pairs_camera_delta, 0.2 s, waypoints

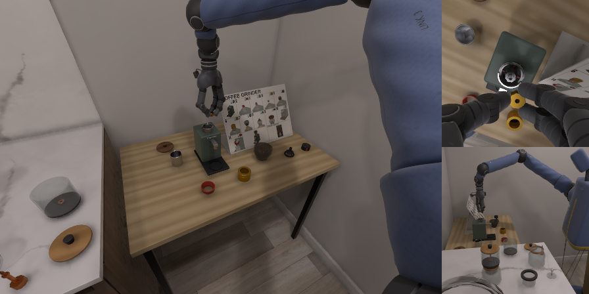R -42 -152 811, 1 80 60, 70 -43 57, 8, tips 0 -17 175, 15 12 177, -15 15 177. Base. Head -17 37. Camera 634, 0 -80 -61

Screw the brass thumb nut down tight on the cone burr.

position x=-18 y=+11 z=+13 rotation rx=+0.5 ry=-1.8 rz=-0.7 grip=-8 thumb thumb_x=+0 thumb_y=+15 thumb_z=-6 index index_x=+0 index_y=-10 index_z=-4 middle middle_x=+0 middle_y=-11 middle_z=-4 | base forward=+0 left=+0 turn_left=+0.0 | head pan=+0.1 tilt=+0.1
